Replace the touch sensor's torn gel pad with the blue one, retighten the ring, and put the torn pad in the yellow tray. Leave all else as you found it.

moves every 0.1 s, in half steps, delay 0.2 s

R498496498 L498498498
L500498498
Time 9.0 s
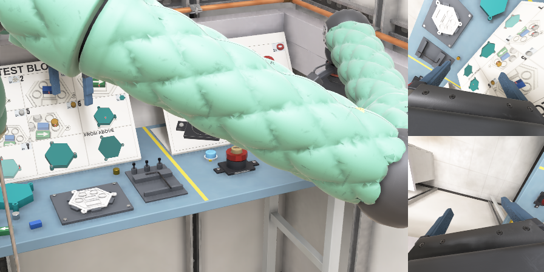C525 R566641544500600500422500563110e555594418 L418651630500600500422500563110e291598621

L502498496 B500500502
L507496495500502500500 B501499505
L513498493500504500500 B502499507
L517498494500504500500 B502499509
L521498492500504500500 B502498512
L523498490500506500500 B502498514
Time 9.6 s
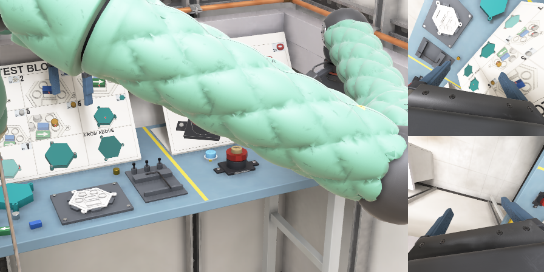C525 R565640547500600500421500562110e556594420 L418650630500600500423500563110e292599620

L525496488500506500500 B503498515
L530496485500506498500 B504497517
L534498485500508498500 B504497519
L536498485500508500500 B504497521
L538498484500508500500 B504497522
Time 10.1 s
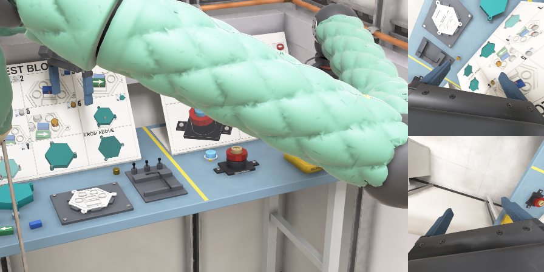C525 R562640557500600500418500558110e559594430 L418650630500600500422500563110e292602617

L538498484500508500500 B504497522
L540496482500510500500 B504496523
L540496482502510500500 B505496524
L542498480502510500500 B505496524
R498498500 L542498484500508500500 B504497524
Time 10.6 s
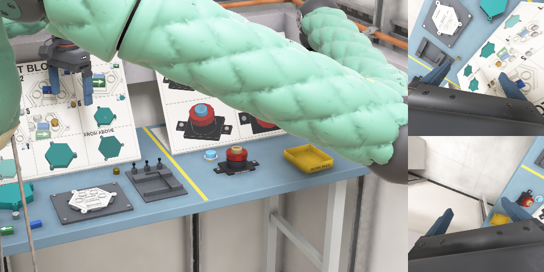C525 R556641572500600500414500551110e564594446 L418651630500600500422500563110e293606613

L542498482500508498500 B504497524
L538496482500510498500 B505496523
L538498482500510500500 B505496523
L538498484500508500500 B504497522
L536498485500508500500 B504497520
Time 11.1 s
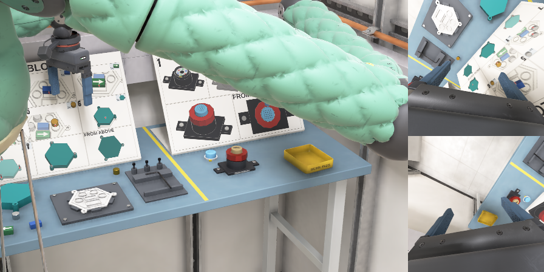C525 R549641589500600500410500543110e567594463 L417651630500600500422500563110e293609608

L529496487500508500500 B504497519
L527496489500506500500 B503498518
L523498488500506500500e531502511 B503498516
L521498488500506498500e529500511 B503498514
L519498490500504498500 B502498512
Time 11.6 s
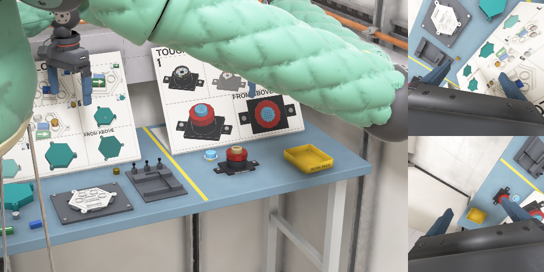C525 R541641602500600500407500536110e569594478 L417651630499600500422500563110e294612604

L515498493500502500500 B502498509
L511496493500502500500 B502499507
L507496495500502500500 B501499505
hold
L498498498
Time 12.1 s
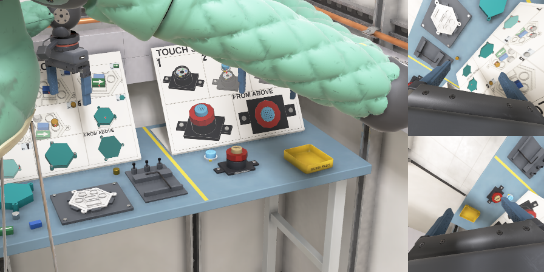C525 R537641609500600500405500532110e570594487 L417651630500600500422500562110e294612603

hold
hold
L502498500500500500460
L524502506500498500460
L549508513500496500460
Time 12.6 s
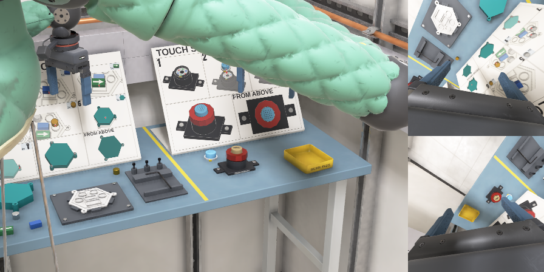C525 R536641610500600500405500532110e570594487 L417651630500600500422500562110e294612603

L573514517500494500460
L588518520500492500468
L598518521500492498500
L594516523502494498500
L594516523502494500500
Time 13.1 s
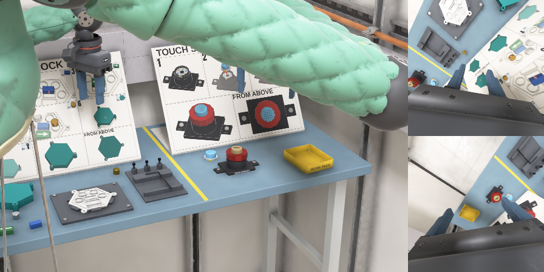C525 R536641610500600500405500532110e570594487 L432654634499600499419500559044e310615606

L596518523502492500500
L596518523502492498500e612494509
L596516523502492498500
L594516523500492498500
L594518523500492498500
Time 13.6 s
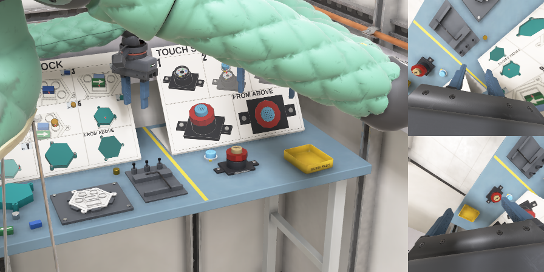C525 R536641610500600500405500532110e570594487 L459660640499600500415500553044e337616608

L596518525502492498500
L594518523502492500500
L590526521502494500500
L586538520502494498500
L569558517502492498500e607478474
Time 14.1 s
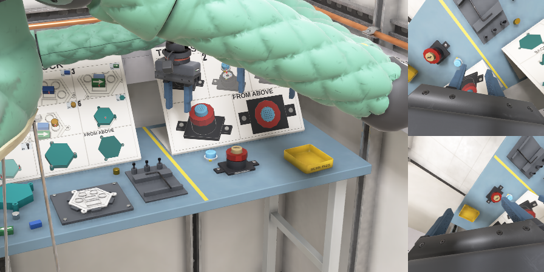C525 R536641610500600500405500532110e570594487 L485666647499600499412500547044e365613606

L549572513502492498500
L527572509502494498500
L508560503500494498500
L498532500
L496508498
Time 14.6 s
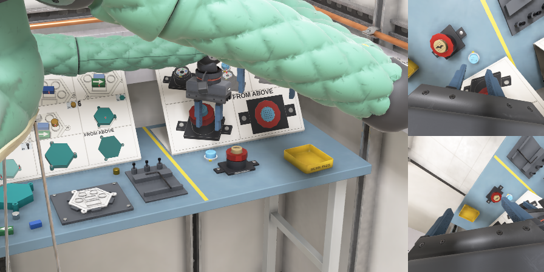C525 R536641610500600500405500532110e570594488 L503682651499600500409499541044e387611600

hold
hold
hold
hold
L496496498
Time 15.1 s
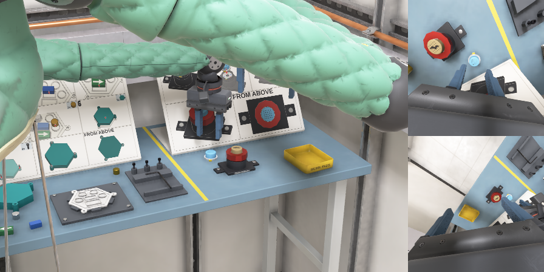C525 R536641610500600500405500532110e570594488 L503687652500600500408500540044e388612598

L494494497
hold
hold
hold
hold
L503520494502492500500
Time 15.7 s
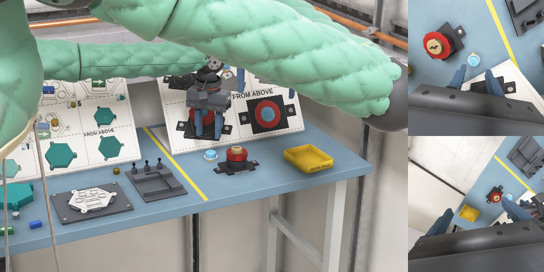C525 R536641610500600500405500532110e570594488 L503686652500600500408500540044e388612598

L505544490502486500500
L503552490500488500500
L498544496500492500500
L496532498
L496522500
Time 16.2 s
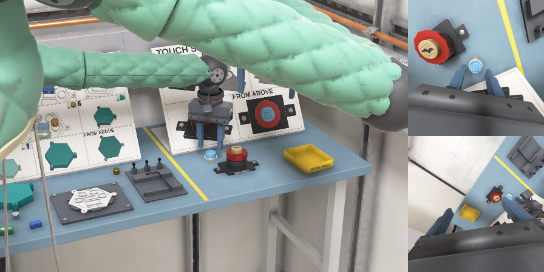C525 R536641610500600500405500532110e570594488 L504696650499600500405500532044e392614595

hold
L496498498
L496496498500500498480
hold
hold
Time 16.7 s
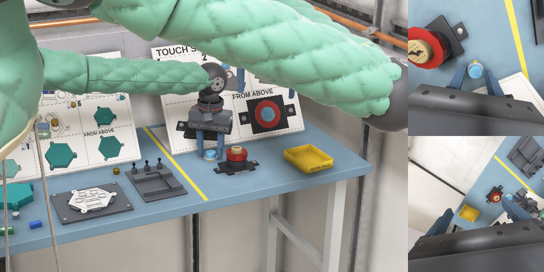C525 R536641610500600500405500532110e570594488 L504700650499600500405500532044e394615593

hold
hold
hold
hold
hold
hold
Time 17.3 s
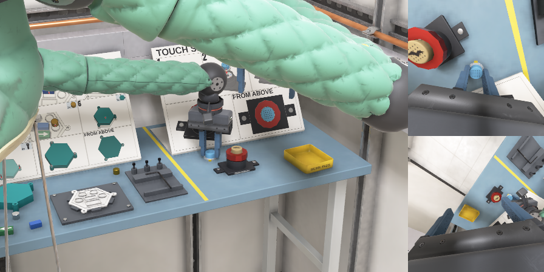C525 R536641610500600500405500532110e570594488 L504701650500600500405500531028e393615593

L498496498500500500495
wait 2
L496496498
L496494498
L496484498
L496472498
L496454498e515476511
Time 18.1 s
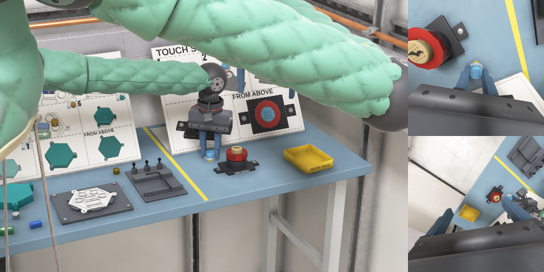C525 R536641610500600500405500532110e570594488 L504700650500600500405500531027e394615593

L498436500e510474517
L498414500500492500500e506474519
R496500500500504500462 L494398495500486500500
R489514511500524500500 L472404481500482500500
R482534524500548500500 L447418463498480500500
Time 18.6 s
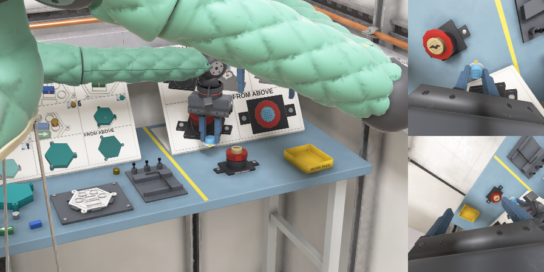C525 R536641610500600500405500532110e570594488 L504687650500600500404500529028e389613597

R472548538500568500500 L424440451498480500500
R470554541500576498500 L415456444498480502500e423530503
R470558543500578498500 L408476437498480502500
R474558542500578500500 L408486437498480502500
R474556540500578500500 L410500435498482502500
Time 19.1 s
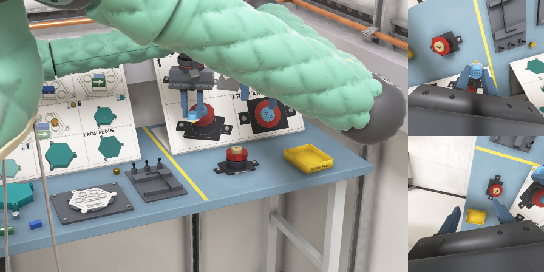C525 R532651617500600500430500571072e562604494 L490668641500600501401500512027e368619601

R472558542500580498500 L408508435500482500500
R472558542502578498500e439550548 L408518435500480500500e420540470
R472558542502578498500 L410524437498480502500e421536468
R476550538500570498500 L425522449498484502500
R477542532500558500500 L440520458500488500500
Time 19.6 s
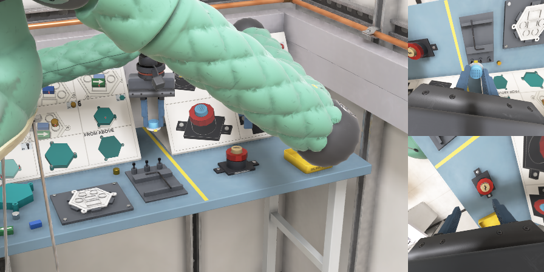C525 R525668629499600500496500600072e548619504 L465668624500600501400501494027e343631595

R488522517502534500500 L468512477500494500500
R497506506502512498500 L489504491
hold
R496496498
R496500498
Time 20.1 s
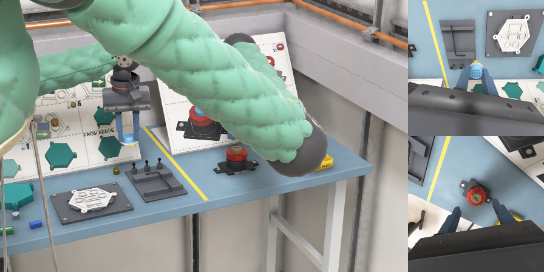C525 R521677636500600500538500592072e538626509 L453672616500600500401500485027e331636589

R496524500
R496550500
R496562500
R498558500
R498542498e487506515
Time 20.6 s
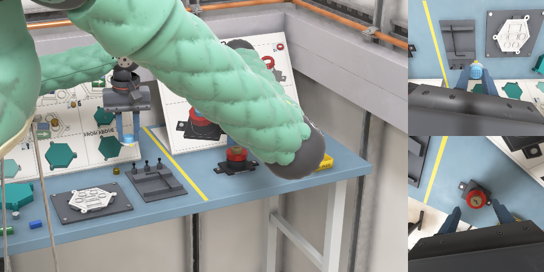C525 R521683636500600500538500593072e536628510 L453672616500600500401500485027e331636589

R498526498
R500510498
hold
hold
R496496500500500500473
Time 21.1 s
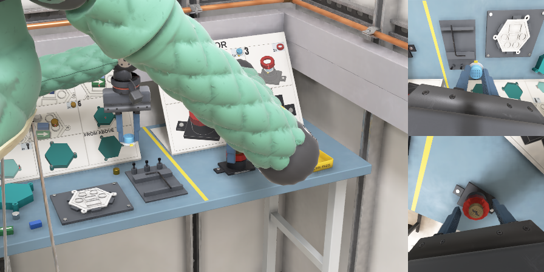C525 R521694636500600500538500593072e534630509 L453672616500600500401500485027e331636589

hold
hold
hold
hold
hold
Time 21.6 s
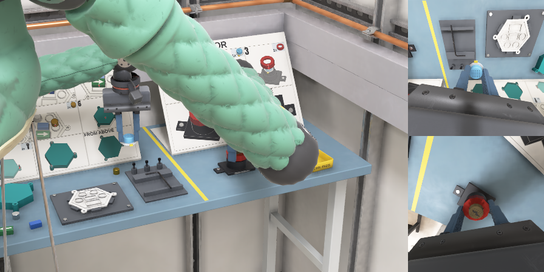C525 R521694636500600500538500593055e534630510 L453672616500600500401500485027e331636589

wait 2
R498496498500454500500
R498496498500410500500
R498496498500392500500e528462523
R498496500500392500500
R498496500500392500500
R498496500500392500500
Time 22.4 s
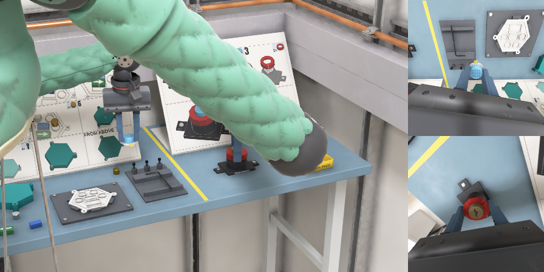C525 R521694636500600500485500599055e539625511 L453672616500600500401500485027e331636589

R498496500500388500500e520462524
R498496500500390500500
R498496500500392500500
R498496502500390500500
R498496502500390500500
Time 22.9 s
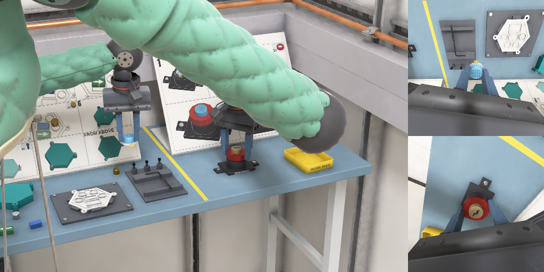C525 R521694636500600500408500539055e546615513 L453672616500600500401500485027e331636589

R496496502500392500500e510470525
R496496502500388502500
R496496502500390502500
R496496502500392502500
R496496502500390502500
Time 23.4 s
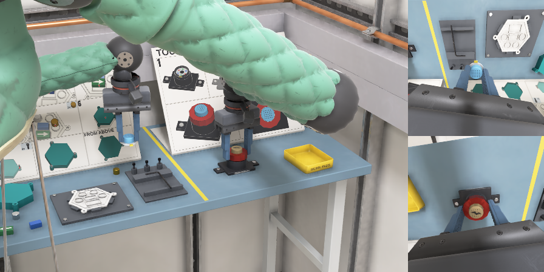C525 R521694636500600500419500442055e551607516 L453672616500600500401500485027e331636589

R496496500500388502500e502474526
R494496499500392502500
R494496499500392500500
R494496499500388500500
R494496499500388500500
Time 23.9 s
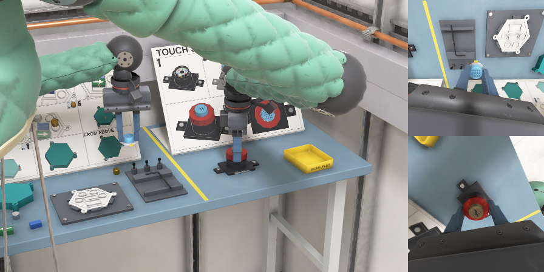C525 R521693636500600500506500400055e554600519 L453672616500600500401500485027e331636589

R494496499500392500500
R496496498500390500500e498480526
R496496498500392500500
R496496498500392500500
R496496498500398500500
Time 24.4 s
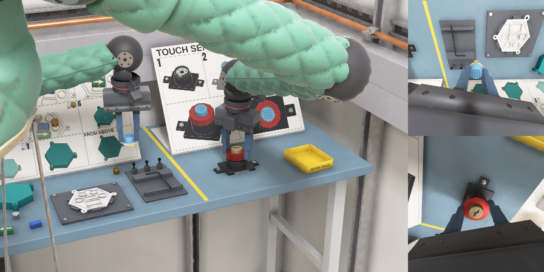C525 R521693636500600500589500454055e557594522 L453672616500600500401500485027e331636589

R496496498500436500500
R496496498500476500500
hold
hold
R496496498500502500510
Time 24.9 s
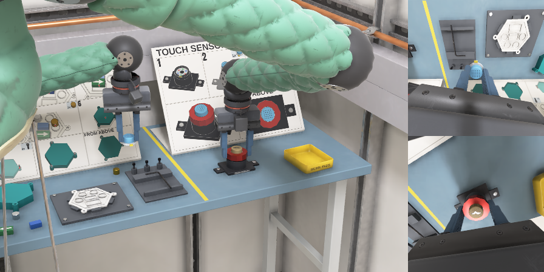C525 R521693636500600500598500521055e558590524 L453672616500600500401500485027e331636589

hold
hold
R498496498500500500500
R500496498500508500500
R498496498500546500500
R498496498500586500500e485518509
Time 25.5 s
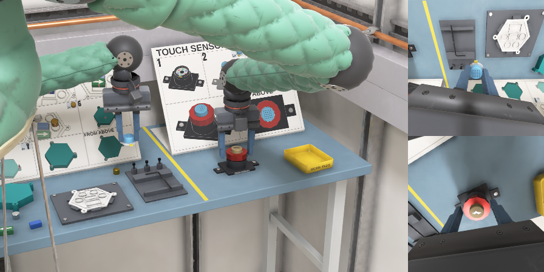C525 R521693636500600500598500521065e558590523 L453672616500600500401500485027e331636589

R498496498500608500500
R498494500500612500500
R496498498500610500500
R498498500498608498500e481526506
R498496500498610498500
